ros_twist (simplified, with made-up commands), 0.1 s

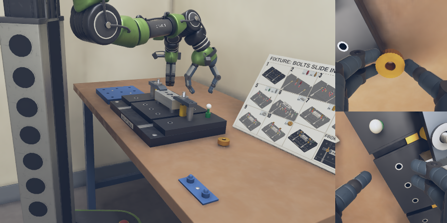R 436 35 137, 0 0 -100, -100 -9 0, 52, tips 0 -35 145, 12 33 146, -12 34 147. L 342 322 92, 0 1 -100, 6 100 1, 29, tips 0 23 145, 12 -22 146, -12 -22 147. Base. Camera 250 -1009 413, 6 94 -33, 100 -5 5

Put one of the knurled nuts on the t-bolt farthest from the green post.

right_twist: {linear: {x: 0.077, y: -0.165, z: -0.010}, angular: {x: -0.02, y: -0.01, z: -0.70}}
right_gripper: {position: 0.052}
right_thumb: {thumb_x: 0.000, thumb_y: 0.000, thumb_z: 0.000}
right_index: {index_x: 0.000, index_y: 0.000, index_z: 0.000}
right_middle: {middle_x: 0.000, middle_y: 0.000, middle_z: 0.000}
left_twist: {linear: {x: -0.037, y: -0.201, z: 0.124}, angular: {x: -0.01, y: 0.00, z: -0.39}}
left_gripper: {position: 0.014}
left_thumb: {thumb_x: 0.000, thumb_y: 0.000, thumb_z: 0.000}
left_index: {index_x: 0.000, index_y: 0.000, index_z: 0.000}
left_middle: {middle_x: 0.000, middle_y: 0.000, middle_z: 0.000}
cmd_vel: {linear: {x: 0.000, y: 0.000}, angular: {z: 0.00}}
